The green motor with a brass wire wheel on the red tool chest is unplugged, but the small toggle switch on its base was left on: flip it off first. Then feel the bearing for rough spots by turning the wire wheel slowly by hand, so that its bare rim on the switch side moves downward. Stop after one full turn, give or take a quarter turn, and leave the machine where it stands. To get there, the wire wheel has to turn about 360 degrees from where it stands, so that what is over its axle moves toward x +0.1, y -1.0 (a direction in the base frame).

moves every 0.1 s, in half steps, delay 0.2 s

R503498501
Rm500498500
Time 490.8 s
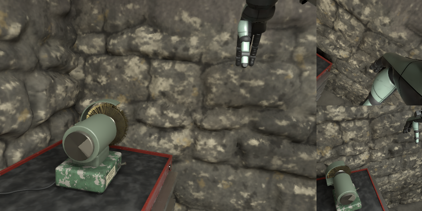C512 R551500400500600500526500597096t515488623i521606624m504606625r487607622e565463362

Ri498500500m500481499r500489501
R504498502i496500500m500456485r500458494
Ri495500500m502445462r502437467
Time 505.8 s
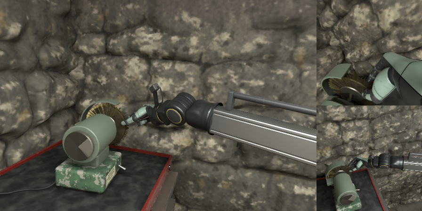C512 R476557443413548514516500599009t515529624i515561626m507545563r490543555e538538393

R496542500501500513500
R492540502502500515500
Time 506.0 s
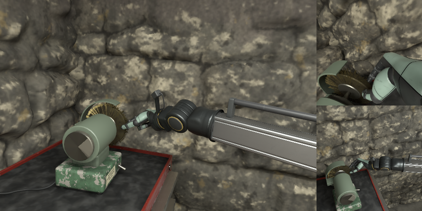C512 R476560443412545515517500599009t515529624i515561626m507545563r490543555e538540393

R488540503501498513500
R483536503504498514500
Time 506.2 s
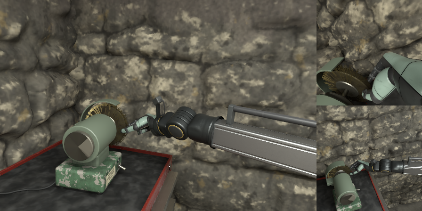C512 R476563443410542515517500599009t515529624i515561626m507545563r490543555e539545393

R480534505503500512500
R477532505503500512500
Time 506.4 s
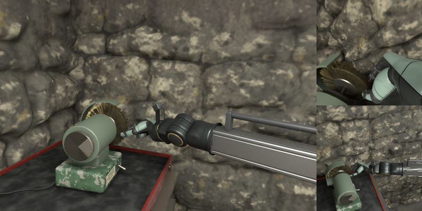C512 R475567443408537515516500599009t514529624i515561626m507545563r490543555e538551393

R475528506501500513500
R475522506501500513500
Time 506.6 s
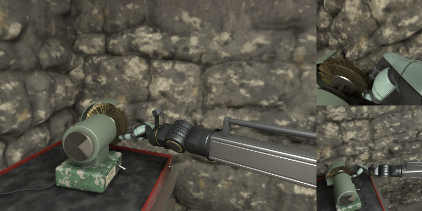C512 R473569444407534515516500599009t514529624i515561626m507545563r490543555e537555394

R477518505502500511500t502510497i502489496
R481512504501500509500t501503499i501496499
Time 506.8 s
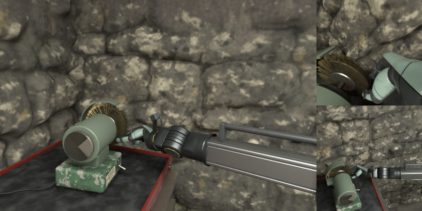C512 R472571444406532515516500599009t514529624i515561626m507545563r490543555e536556394

R488508503t501500500i500501500
R491502501500500504500t500499500
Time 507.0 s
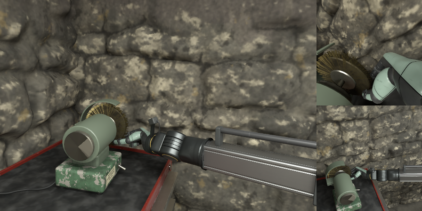C512 R469573444405528516516500599009t514529624i515561625m507545563r490543555e534560394

R498500501i500501500
R509496499499500498500t500499500i500501500
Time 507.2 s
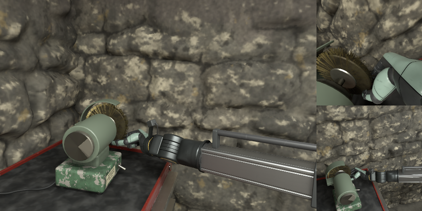C512 R468574445405526516516500599011t514528624i516562626m507545563r490543555e533561395

R522492498499500494500t500497500i500502500
R540472497498500485500t500494500i499508499m500499503r500499503
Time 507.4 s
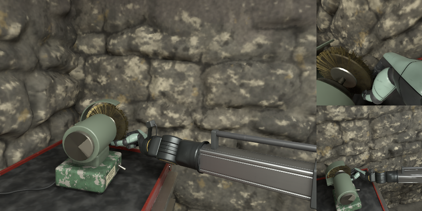C512 R467574445405526516516500599012t514527624i515563626m507545563r490543555e533561395

R554450493496500479500t500494500i499509499m500499504r500497506
R554422493497500472500i500506500m500499508r500498507
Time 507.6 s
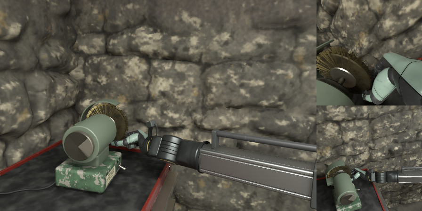C512 R469573444405528516516500599014t514526624i515564626m507545563r490543555e535559394

R542402493494500466500t501499500m500499507r500498506
R516390495494498464500m499500506r500500505
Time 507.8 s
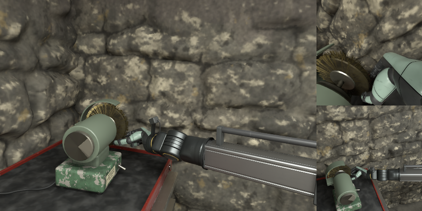C512 R473570444407533516517500599021t514522624i515571625m507544566r490541560e538553393

R493388500493498465500m499500504r500500503
R472402503495498468500r500500502
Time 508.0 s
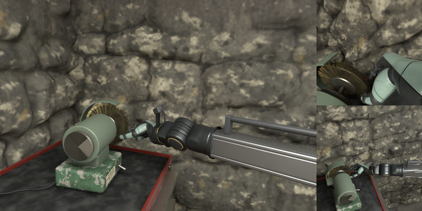C512 R477563443410541515517500599022t515521624i515572626m507543571r490540563e539542393

R462422507495500473500t500501501i500498500
R464448506498500480500t500504501i500494500
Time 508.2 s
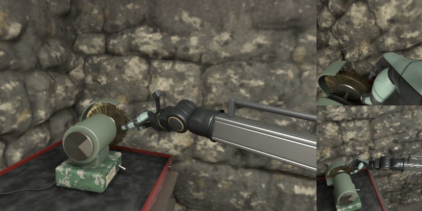C512 R476555443415550514516500599022t515521624i515572626m506543573r490540565e536531394

R471470506497500488500
R484484505499500494500t500506500i500494500
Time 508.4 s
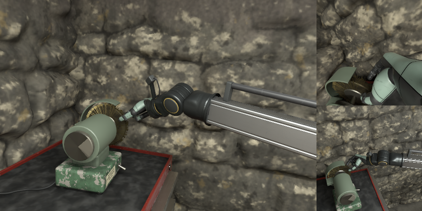C512 R474550444418555513516500599021t515521624i515572626m506543574r490540566e533527394

Rt500506500i500494500
Rt500506500i500494500
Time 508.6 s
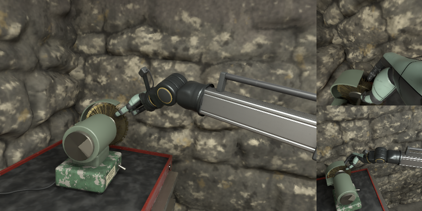C512 R470547444421559513516500599016t515525625i516567626m506543574r490540566e529522395

R503498501t500506500i500493500
Rt500503499i500497499
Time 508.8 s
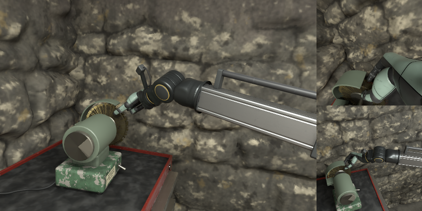C512 R470547444421560513516500599011t515528625i516564626m506543574r490540566e528522396

Rt500508497i501492497m500500499r500500499
Rt501513496i502487495m501500497r500500497
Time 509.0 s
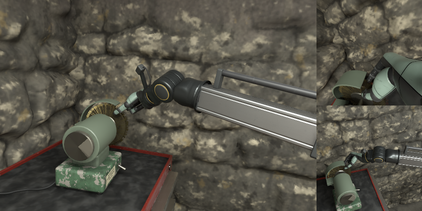C512 R470547444421560513516500599010t515529625i515563626m506543574r490540566e528522396

Rt501516495i502485495
Rm500500497r500500497
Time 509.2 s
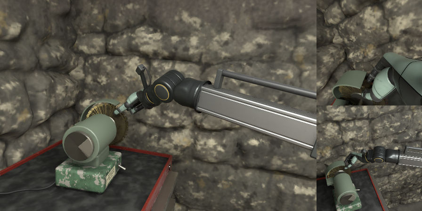C512 R470547444421560513516500599009t515529625i516562626m506544574r490540565e528522396

R507500500501500502500m500500497r500500497
R512504500500500504500m500500497
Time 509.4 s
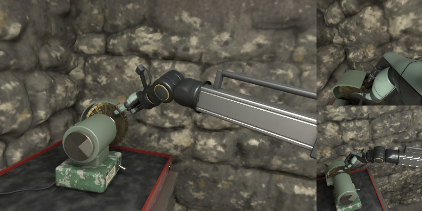C512 R470547444421560513516500599008t515530624i515561625m507544571r490540563e528522396

R520512498501500506500m500500497r500500497
R524518497501500509500
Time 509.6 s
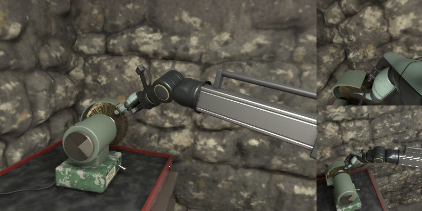C512 R470547444421560513516500599008t515530624i515561625m506544570r490540561e529523395

R527524498502500511500m500500497r500501497
R527530498503500512500
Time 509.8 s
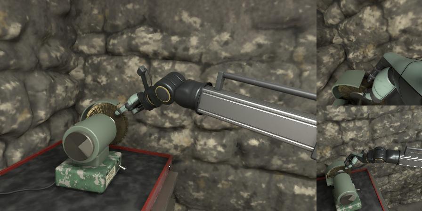C512 R471548444420559513516500599008t515530624i515561625m507544568r490540560e529523395

R525534499502500515500
R522538498502500515500m500500497r500501498
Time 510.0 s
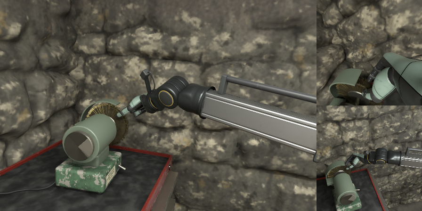C512 R473550444418556513516500599008t515530624i515561625m507544566r490541558e533528394

R518540499501500513500
R513540499501500513500
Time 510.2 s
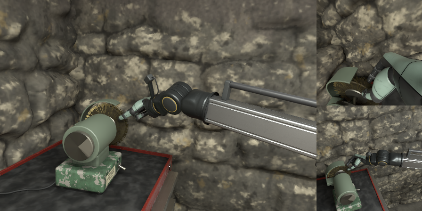C512 R475553443416553514516500599008t515530624i515561625m507544566r490541557e536532394

R509542499501500513500
R505542501504500514500
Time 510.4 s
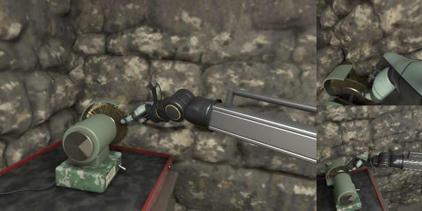C512 R476555443414549514516500599008t515530624i515561625m507544563r490542556e537536394

R501542502504500514500
R497542502503500512500
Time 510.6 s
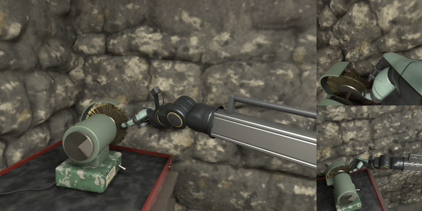C512 R476558443413547514516500599008t515530624i515561625m507544563r490542556e538538393

R492540502501500513500
R488540503501500513500
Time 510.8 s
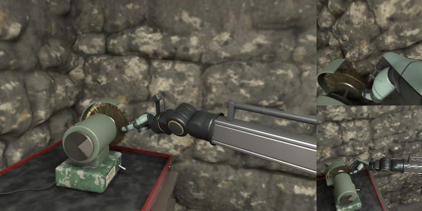C512 R476561443411543515516500599008t515530624i515561625m507544563r490542556e539543393

R483536503502500515500
R480534505502500515500
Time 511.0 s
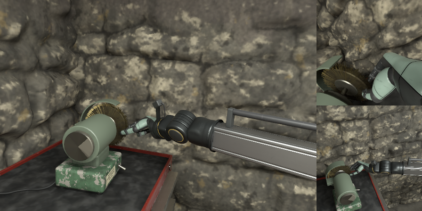C512 R476565443409539515516500599008t515530624i515561625m507544563r490542556e539549393

R475530506502500515500
R475528506501500513500
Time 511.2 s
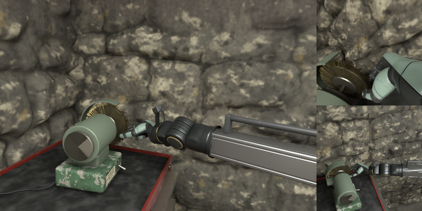C512 R474568443408536515516500599008t515530624i515561625m507544563r490542556e538553393

R475522506502500511500
R477518505502500511500t502511497i502489497m500501500r500501500
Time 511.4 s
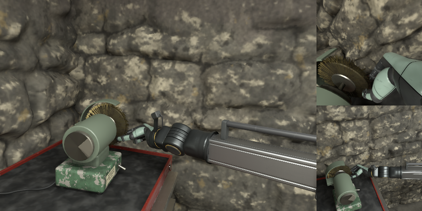C512 R472570444407532516516500599008t514529624i515561625m507544563r490542556e536557394

R481512504t501504499i501496499
R486508504501500506500t500499500i500501500m500499500r500499500
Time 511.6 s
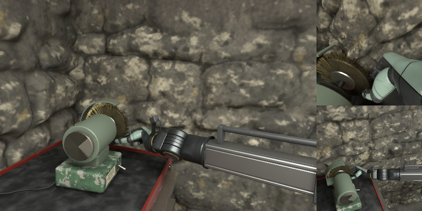C512 R470572444406529516516500599008t514529624i515561625m507544563r490542556e534559394

Rm500499500r500499500
Rt500499500i500501500
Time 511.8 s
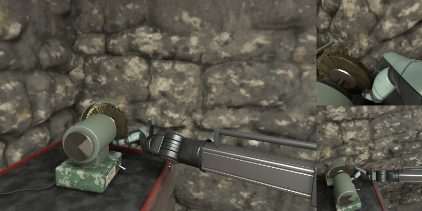C512 R469573444405527516516500599009t514529624i516561626m507545563r490543556e534560394

hold
Rt500497500i499503500
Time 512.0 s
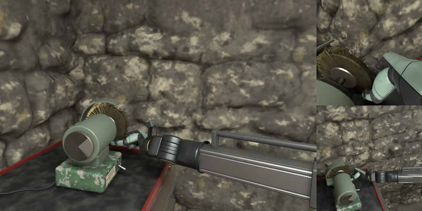C512 R468574445405526516516500599011t514528624i515563626m507544563r490542556e533561394

Rt500493500i499508500m500500502r500499503
Ri500508500m500500507r500499505
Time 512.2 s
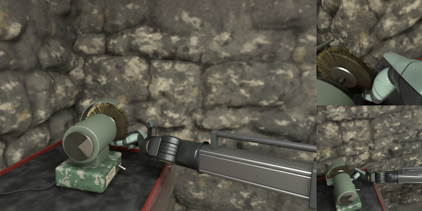C512 R467574445405526516516500599011t514527624i516563626m507544563r490542556e533561394

Rt501497500r500500507
R509496499m499500506r500499506
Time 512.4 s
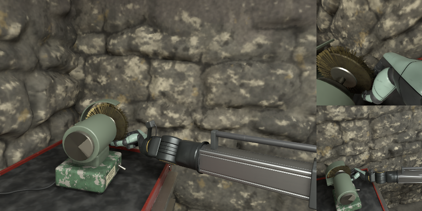C512 R467574445405526516516500599015t514525624i515566626m507544563r490541556e533561394

R520496498m499500505r500499505
R539490495
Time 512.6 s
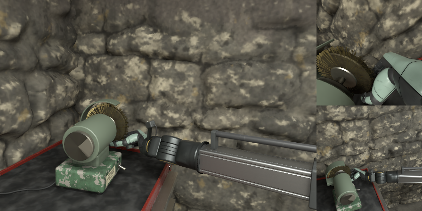C512 R467574445405526516516500599021t514521624i515571626m507543569r490541562e533561394

R562484490499500498500
R585472486499500494500t500498500i499502500
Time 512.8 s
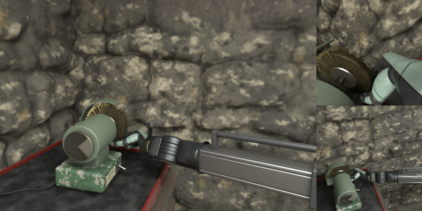C512 R468574444405526516516500599021t515522624i515572626m506543571r490540564e533561394

R604462479498500489500t500494500i499506500m500500501
R616448472498500485500t500491500i500509500
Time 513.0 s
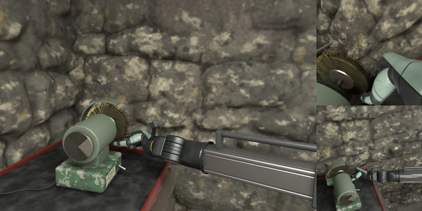C512 R473573444405526516516500599021t515522624i515572626m506543573r490540566e540559393

R617432462498500480500t500489500i500510500
R612416453495498477500t500489500i500511500
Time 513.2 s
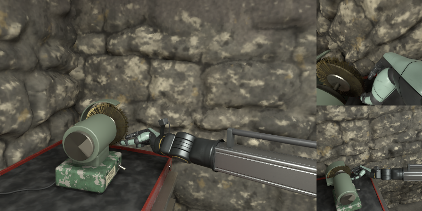C512 R481570442406529516517500599026t515518624i515576626m506543574r490540566e548555391

R601404446494498475500t500489500i500511500
R589400446494498475500t500488500i500511500
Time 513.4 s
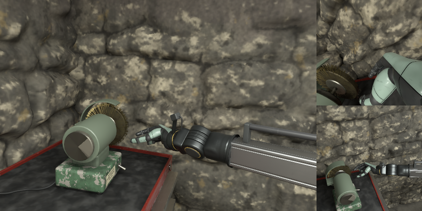C512 R488567440407533516517500599034t515513624i515581626m506543574r490540566e552552389

R573404451495500477500t500488500i500511500
R555418460498500480500t500488500i500510499
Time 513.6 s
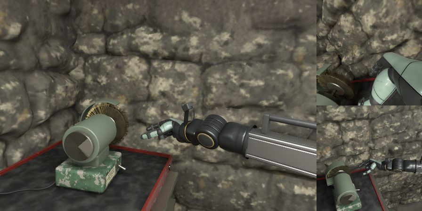C512 R498558435410541515516500599047t515505625i515590626m506543574r490540566e562539383

R539436472498500485500t500490499i500509498
R525456480t500493499i500506498
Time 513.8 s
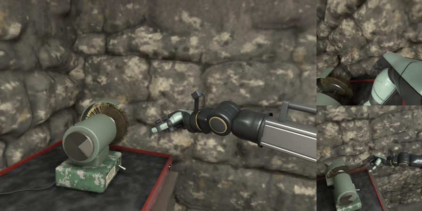C512 R503552432412545514516500599056t515499625i515596626m506543574r490540566e564534381

R515474491
R509488495499500498500
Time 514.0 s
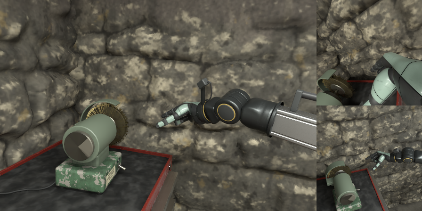C512 R507546429414550514516500599068t515490624i515602625m506543574r490540566e567526378

R504494500
hold
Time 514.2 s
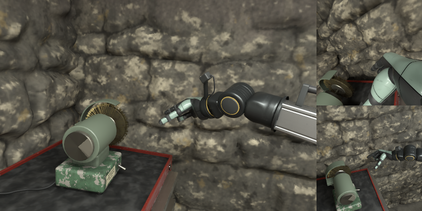C512 R508545428415551514516500599070t515489623i515604624m506543574r490540566e568525378

hold
hold
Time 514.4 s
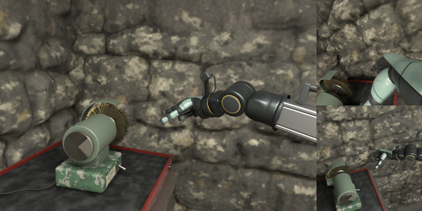C512 R508544428415551514516500599070t515488623i515604624m506543574r490540566e568525377

hold
hold
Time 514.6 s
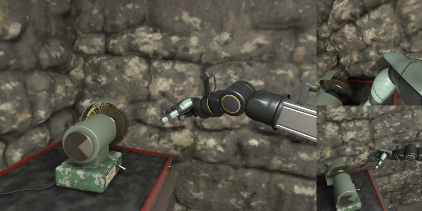C512 R508544428415551514516500599070t515488623i515604624m506543574r490540566e568525378

hold
hold
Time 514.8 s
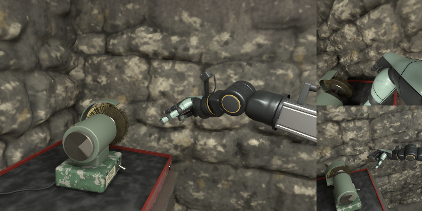C512 R508544428415551514516500599070t515488623i515604624m506543574r490540566e568525378

hold
hold
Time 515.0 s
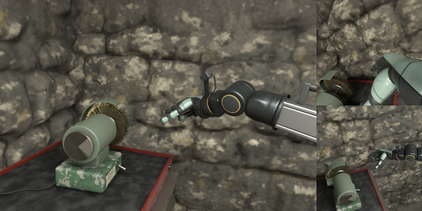C512 R508544428415551514516500599070t515488623i515604624m506543574r490540566e568525378

hold
hold
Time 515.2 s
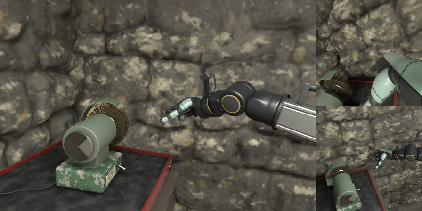C512 R508544428415551514516500599070t515488623i515604624m506543574r490540566e568525378

done
